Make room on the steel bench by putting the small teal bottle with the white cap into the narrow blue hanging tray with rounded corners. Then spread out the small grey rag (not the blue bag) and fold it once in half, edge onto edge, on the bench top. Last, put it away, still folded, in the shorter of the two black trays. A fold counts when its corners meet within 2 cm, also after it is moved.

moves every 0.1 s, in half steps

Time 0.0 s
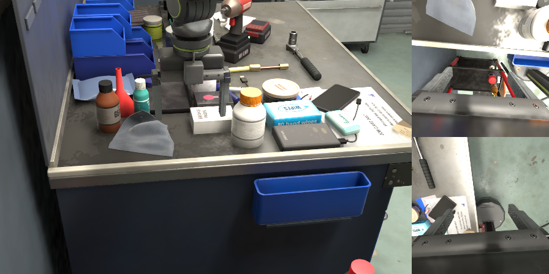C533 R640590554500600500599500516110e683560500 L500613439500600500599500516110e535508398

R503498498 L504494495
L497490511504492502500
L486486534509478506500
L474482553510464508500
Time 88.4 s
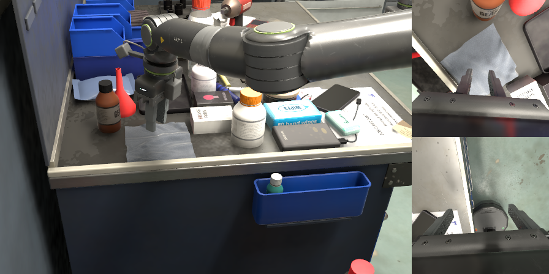C533 R640628554500600500599500516110e683598500 L480635467490599505543500590026e533569407

L511486529502444503500
L511488529500444504495
L510488527500446504500
L510488524501452502500
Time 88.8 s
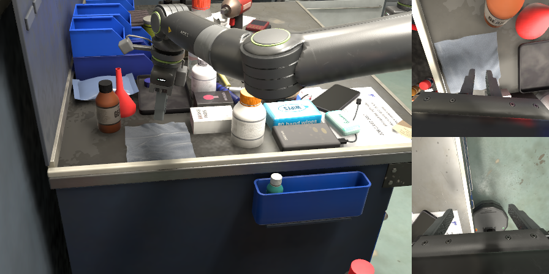C533 R640628554500600500599500516110e683598500 L481633473486599500503500600021e533573413

L507492512501472502500
hold
hold
hold
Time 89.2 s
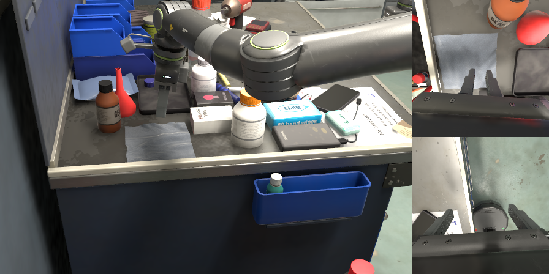C533 R640628554500600500599500516110e683598500 L482633475486599499495500600021e533575415

L491518512501494497500
L480540529499486494500
L483552537496486493500
L489552532497490495500
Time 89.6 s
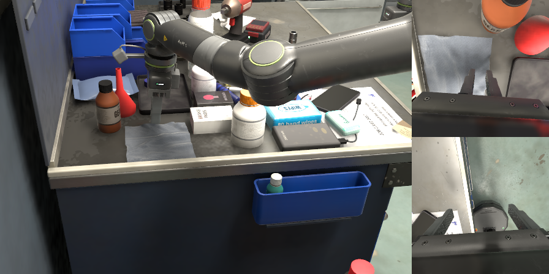C533 R640628555500600500599500516110e683598500 L477642481490599497486502599021e535584428

L498544520499494498500
L502532508
L503516501
hold
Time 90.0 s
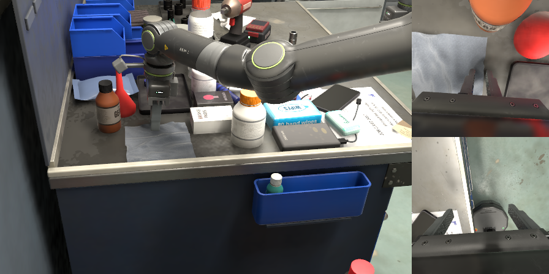C533 R641628554500600500599500516110e683598499 L477647483491599496484502599021e538588437

L503504498500500500495
hold
hold
hold
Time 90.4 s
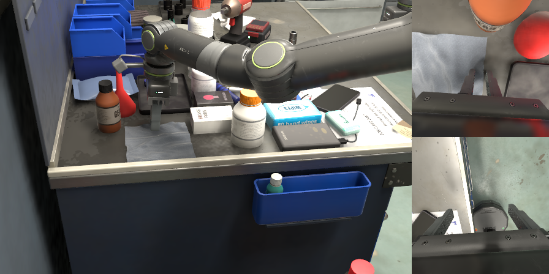C533 R640628554500600500599500516110e683598500 L477647483491599496484503599021e538588437

hold
L503504498501500502497
hold
hold
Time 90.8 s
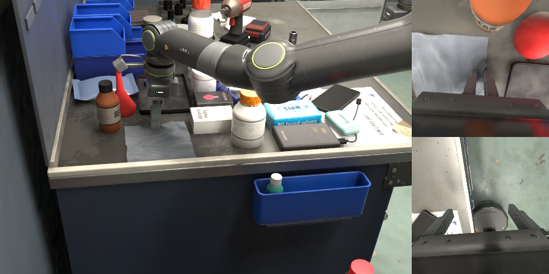C533 R640628554500600500599500516110e683598500 L477647483490599496484503599013e538588437

L503504498500500500496
hold
L504504500502500499497
hold
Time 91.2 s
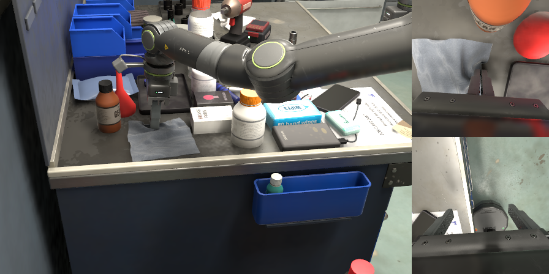C533 R640628554500600500599500516110e683598500 L477647483491599496484503599003e538588437

L505504497501500502506
hold
hold
hold
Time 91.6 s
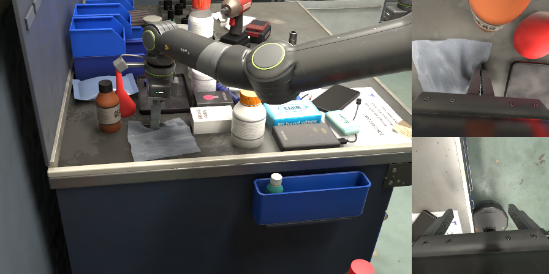C533 R640628554500600500599500516110e683598500 L477647483490599496485502599006e538588436

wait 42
L505504497500500500497
hold
hold
L505504497500500500505
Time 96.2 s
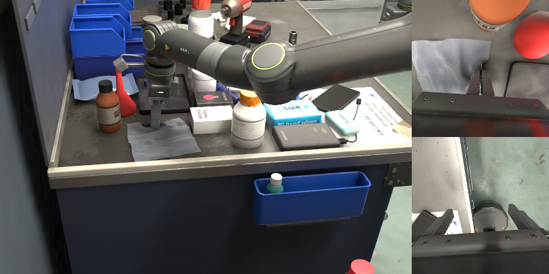C533 R640628554500600500599500516110e683598500 L477647483490599496485502599002e538588436

L503506498502500499497
hold
L504504495
L505496490500500500505
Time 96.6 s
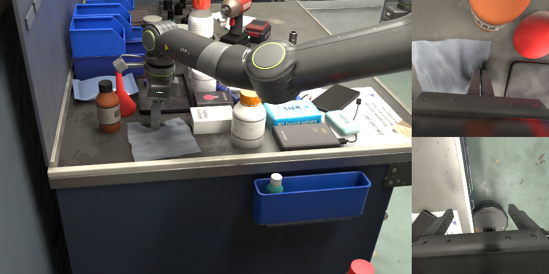C533 R641628554500600500599500516110e683598500 L477647483490599497485502599002e538588436

L507486481500500500505
L508478474
L509476469
L511480465
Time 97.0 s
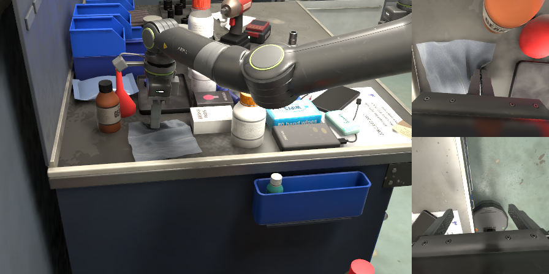C533 R640628554500600500599500516110e683598500 L478644479490599496485502599002e536586428

L511482465
L510486463
L510490463
L510492463
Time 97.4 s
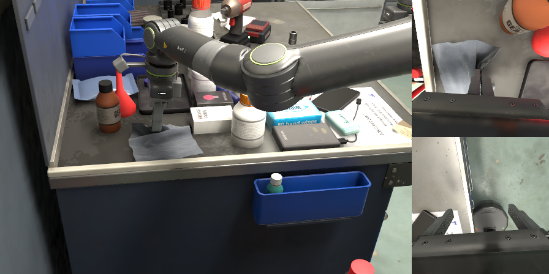C533 R640628554500600500599500516110e683598500 L479642472490599496485502599002e534581418

L511492465
L510494478
hold
hold
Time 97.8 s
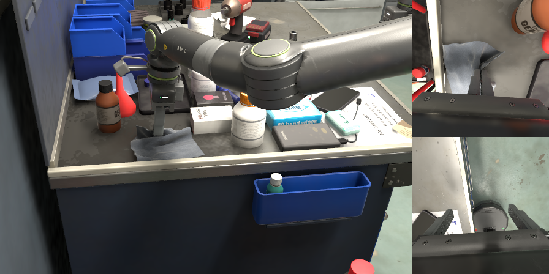C533 R640628554500600500599500516110e683598500 L481641466490599496485502599002e534577412

hold
hold
L502496496
L501492497507500500500
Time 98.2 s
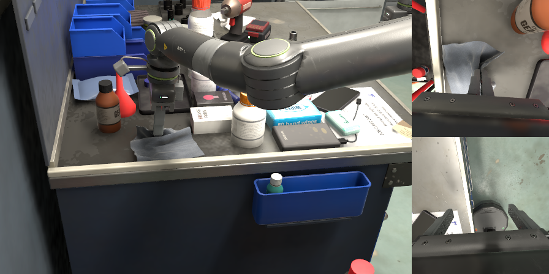C533 R640628554500600500599500516110e683598500 L480641467490599496485502599002e534578413

L501484502519500505500
L502476503528502507500
L503472501531504504500
L503474498531504504500
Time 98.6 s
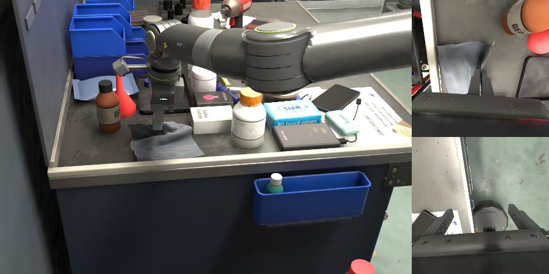C533 R640628554500600500599500516110e683598500 L480638468487599511486487598002e533566404

L504476495528502504500
L506480494520502502500
hold
L503494498503500501500
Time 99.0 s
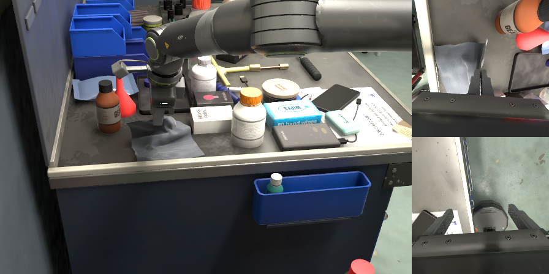C533 R641628554500600500599500516110e683598500 L480634467486595528488470595002e533552401

L502496496
hold
hold
hold
hold
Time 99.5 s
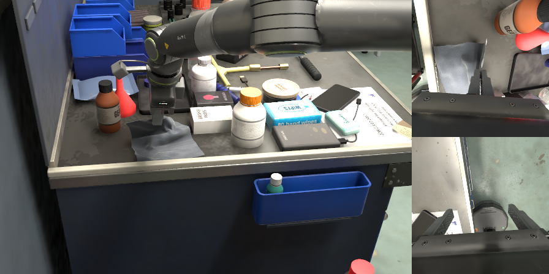C533 R640628554500600500599500516110e683598500 L480634467486595529488470595002e533552401

L506494494
hold
hold
hold
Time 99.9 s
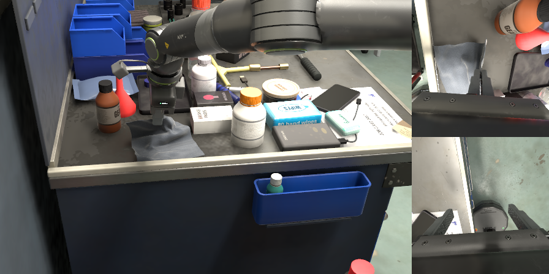C533 R640628554500600500599500516110e683598500 L480634467486595529488469594002e533551401

L516496488498500497500
L526498482498500492500
L529498478498500489500
L526500474498500489500
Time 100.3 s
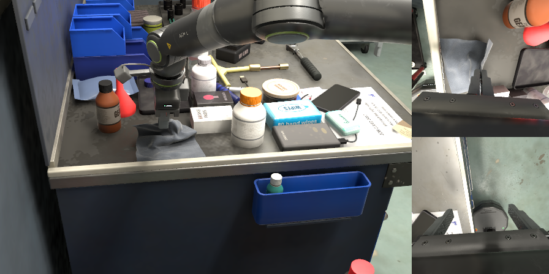C533 R640628554500600500599500516110e683598500 L484635464491596527486472595002e534547402

L523500472495500489500
L519502470495500489500
L516506469498500492500
L515510467497500495500
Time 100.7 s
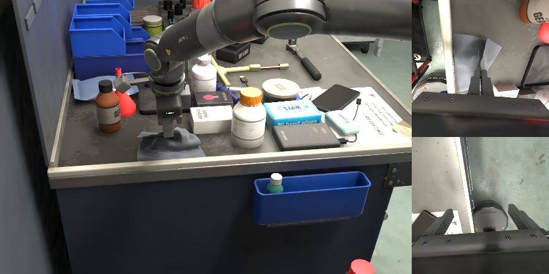C533 R640628554500600500599500516110e683598500 L487637459498597524484476596002e534545402

L513510468498500497500
L513510471498500497500
L510504482497500499500
hold
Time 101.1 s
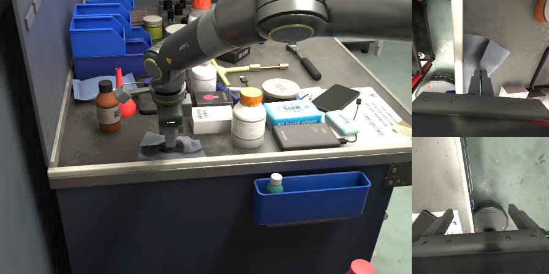C533 R640628554500600500599500516110e683598500 L488640455500597522484478596002e534545401

L506494494
hold
hold
L497492502497500502500
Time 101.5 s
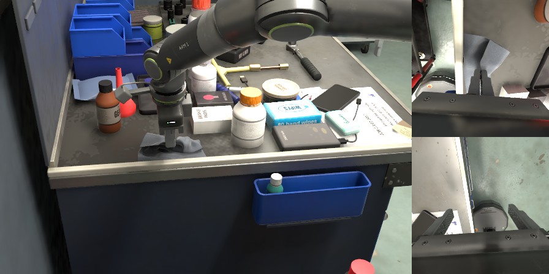C533 R640628554500600500599500516110e683598500 L488640455500598522484479596002e534545401

L486494508490500504500
L482498509486500504500
L482498509486500504500
L482498509487500506500
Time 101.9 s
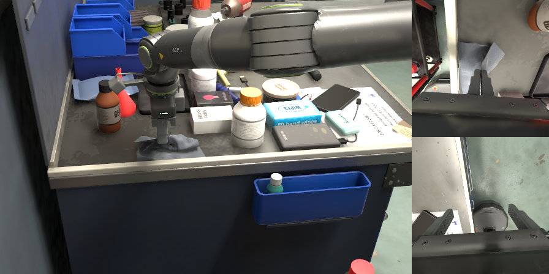C533 R640628554500600500599500516110e683598500 L483640458497599512485488598002e533559400

L485498509487500506515
L491496505
L500496500497500502500
hold
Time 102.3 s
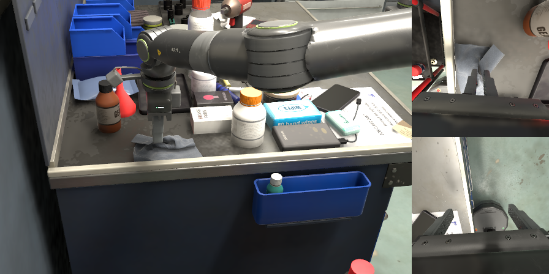C533 R640628554500600500599500516110e683598500 L481640459495600507485493599017e533566403

hold
hold
L502494496500500500504
L501474497497498499500
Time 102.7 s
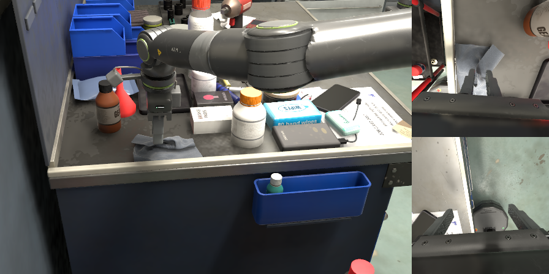C533 R640628554500600500599500516110e683598500 L481639459495600506485493599021e533566403

L494454499494498499540
L484448505492500495540
L477454512493502493531
L486476508496500493500
